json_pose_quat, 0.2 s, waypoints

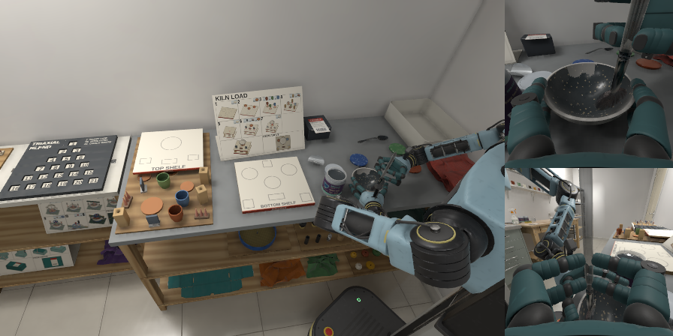R 346 -189 145, 14 99 1, 99 -14 0, 4, tips 19 -10 108, 19 10 108, -19 11 108, -19 -10 108. L 374 -194 51, 61 -77 -21, -79 -62 0, 112, tips 18 66 131, 19 -66 131, -19 -66 131, -19 66 131. Base. Camera 102 667 918, 53 -45 -72, -63 -78 2
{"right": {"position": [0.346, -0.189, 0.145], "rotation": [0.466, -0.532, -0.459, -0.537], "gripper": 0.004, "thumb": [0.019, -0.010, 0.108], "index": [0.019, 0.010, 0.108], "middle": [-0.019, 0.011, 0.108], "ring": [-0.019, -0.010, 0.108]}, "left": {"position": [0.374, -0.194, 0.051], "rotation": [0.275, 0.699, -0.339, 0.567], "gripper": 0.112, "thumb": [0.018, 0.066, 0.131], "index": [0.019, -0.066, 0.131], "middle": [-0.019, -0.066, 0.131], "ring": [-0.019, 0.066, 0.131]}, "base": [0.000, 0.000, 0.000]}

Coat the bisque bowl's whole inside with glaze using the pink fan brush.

{"right": {"position": [0.373, -0.193, 0.164], "rotation": [0.466, -0.532, -0.460, -0.537], "gripper": 0.000, "thumb": [0.019, -0.005, 0.104], "index": [0.019, 0.002, 0.102], "middle": [-0.019, 0.002, 0.102], "ring": [-0.019, -0.001, 0.101]}, "left": {"position": [0.374, -0.194, 0.049], "rotation": [0.275, 0.700, -0.339, 0.565], "thumb": [0.017, 0.065, 0.131], "index": [0.019, -0.065, 0.132], "middle": [-0.019, -0.067, 0.131], "ring": [-0.019, 0.067, 0.131]}}
